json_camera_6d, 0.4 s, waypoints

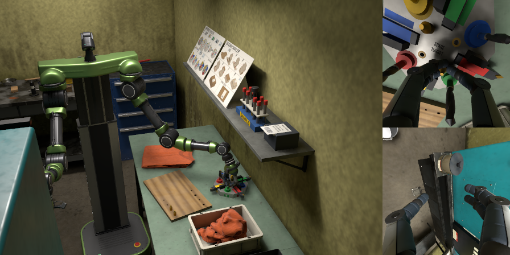R -617 466 1597, 18 95 -24, 19 -28 -94, 70, tips 0 -44 146, 12 43 147, -12 43 147. L 236 346 2239, -2 88 48, 70 35 -62, 1, tips 0 9 142, 12 -4 144, -12 -14 146. Base. Camera 1386, -1 -89 -46
{"right": {"position": [-0.617, 0.466, 1.597], "rotation": [0.964, -0.127, 0.235, 0.193, -0.278, -0.941], "gripper": 0.070, "thumb": [0.000, -0.044, 0.146], "index": [0.012, 0.043, 0.147], "middle": [-0.012, 0.043, 0.147]}, "left": {"position": [0.236, 0.346, 2.239], "rotation": [0.712, -0.327, 0.622, 0.702, 0.354, -0.618], "gripper": 0.001, "thumb": [0.000, 0.009, 0.142], "index": [0.012, -0.004, 0.144], "middle": [-0.012, -0.014, 0.146]}, "base": [0.000, 0.000, 0.000]}

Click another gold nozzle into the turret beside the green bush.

{"right": {"position": [-0.618, 0.466, 1.598], "rotation": [0.964, -0.128, 0.235, 0.192, -0.279, -0.941], "gripper": 0.070, "thumb": [0.000, -0.045, 0.146], "index": [0.012, 0.044, 0.147], "middle": [-0.012, 0.044, 0.147]}, "left": {"position": [0.233, 0.341, 2.237], "rotation": [0.712, -0.328, 0.621, 0.702, 0.321, -0.636], "gripper": 0.001, "thumb": [0.000, 0.008, 0.141], "index": [0.012, -0.006, 0.144], "middle": [-0.012, -0.014, 0.146]}, "base": [0.000, 0.000, 0.000]}
